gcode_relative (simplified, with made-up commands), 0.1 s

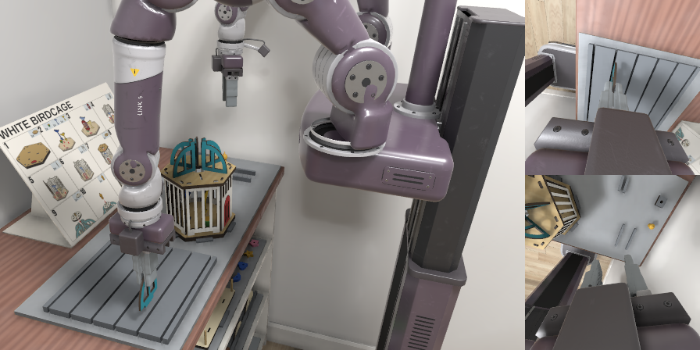R 396 -214 270, 1 0 -100, 50 -87 1, 39. L 361 322 110, 0 1 -100, 100 1 0, 4. Base. Camera 29 847 625, 22 -86 -46, -96 -27 4

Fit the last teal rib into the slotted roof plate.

T1 G91 G1 X-0.3 Y0.1 Z0.2
T2 G91 G1 X1.3 Y-18.0 Z12.6 A0.0 B0.0 C1.7 S0.0
